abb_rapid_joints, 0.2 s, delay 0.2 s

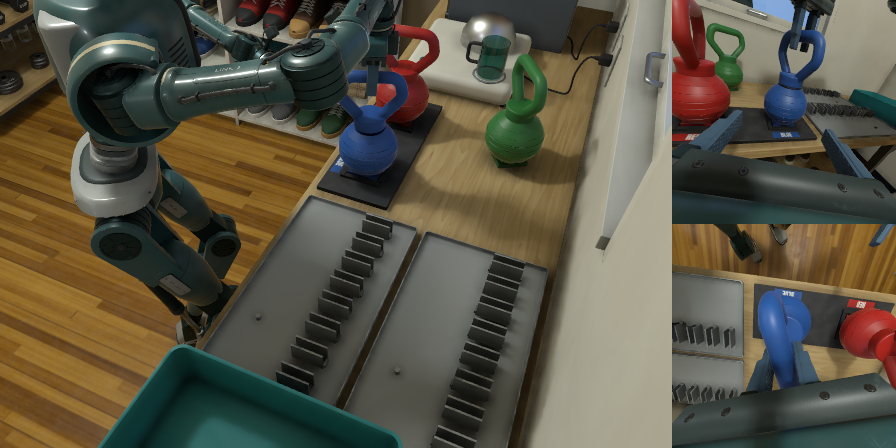R joints 105 25 -96 85 104 -92 77, 499 -97 1079, -1 -1 -100, 30 95 -1, 26. L joints 12 60 -49 127 -13 1 -122, 392 81 972, 55 -83 -11, -83 -56 -1, 110. Torso joints 429. Base. Camera 189 -1044 1712, 17 67 -72, 97 -24 0
T_ROB_R: MoveAbsJ [104.8,25.1,-96.1,85.0,103.5,-92.1,76.9], vmax, fine, tool0;
T_ROB_R: g_MoveTo 26.2;
T_ROB_L: MoveAbsJ [12.0,60.1,-49.2,126.8,-13.1,0.5,-121.7], vmax, fine, tool0;
T_ROB_L: g_MoveTo 110.0;
Set_torso [428.8];
Set_base [0.0,0.0,0.0];

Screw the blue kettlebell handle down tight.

T_ROB_R: MoveAbsJ [105.1,24.7,-95.8,84.6,103.9,-92.7,76.9], vmax, fine, tool0;
T_ROB_R: g_MoveTo 44.7;
T_ROB_L: MoveAbsJ [11.7,60.1,-49.0,126.8,-13.1,0.6,-121.7], vmax, fine, tool0;
Set_base [-0.1,0.0,0.0];
